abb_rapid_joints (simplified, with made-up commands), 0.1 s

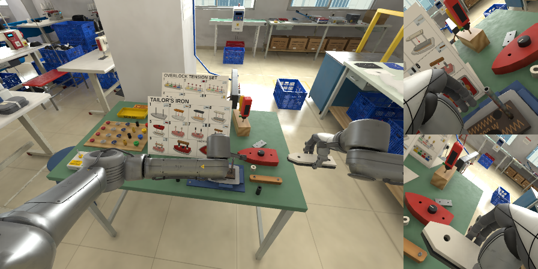R joints 65 79 -85 122 41 -53 79, 631 -328 203, 0 0 -100, 100 0 0, 44, tips 14 21 134, 26 81 135, 7 81 135, -11 46 60. L joints 56 26 -73 97 24 -80 84, 664 -1 89, 0 1 -100, -100 0 0, 52, tips 13 -17 134, 26 -85 135, 7 -85 135, -11 -43 71. Torso joints 826. Base. Head 8 40. Camera 142 9 694, 75 11 -65, 14 -99 0
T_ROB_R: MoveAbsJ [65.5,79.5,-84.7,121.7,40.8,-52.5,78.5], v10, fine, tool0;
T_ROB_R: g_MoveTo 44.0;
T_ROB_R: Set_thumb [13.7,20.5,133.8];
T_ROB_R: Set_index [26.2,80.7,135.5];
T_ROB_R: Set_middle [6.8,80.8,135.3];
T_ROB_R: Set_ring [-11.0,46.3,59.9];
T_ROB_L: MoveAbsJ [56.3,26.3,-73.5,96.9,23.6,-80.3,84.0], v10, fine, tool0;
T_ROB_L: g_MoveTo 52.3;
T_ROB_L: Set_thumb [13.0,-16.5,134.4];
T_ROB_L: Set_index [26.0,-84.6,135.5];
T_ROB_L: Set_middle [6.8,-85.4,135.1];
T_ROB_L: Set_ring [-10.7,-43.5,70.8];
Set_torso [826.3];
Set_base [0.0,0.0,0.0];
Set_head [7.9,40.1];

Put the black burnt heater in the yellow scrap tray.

T_ROB_R: MoveAbsJ [65.8,79.7,-84.7,121.9,41.2,-52.7,78.4], v20, fine, tool0;
T_ROB_R: g_MoveTo 29.5;
T_ROB_R: Set_thumb [14.7,51.6,124.8];
T_ROB_R: Set_index [23.9,65.3,132.1];
T_ROB_R: Set_middle [5.8,65.5,130.8];
T_ROB_R: Set_ring [-11.0,46.4,59.8];
T_ROB_L: MoveAbsJ [54.6,25.4,-75.2,94.1,21.2,-77.2,85.0], v200, fine, tool0;
T_ROB_L: g_MoveTo 50.4;
T_ROB_L: Set_thumb [13.5,-18.9,134.4];
T_ROB_L: Set_index [26.0,-83.1,135.5];
T_ROB_L: Set_middle [6.8,-85.1,135.0];
T_ROB_L: Set_ring [-10.7,-43.5,70.5];
Set_torso [825.0];
Set_base [-0.1,0.0,0.0];
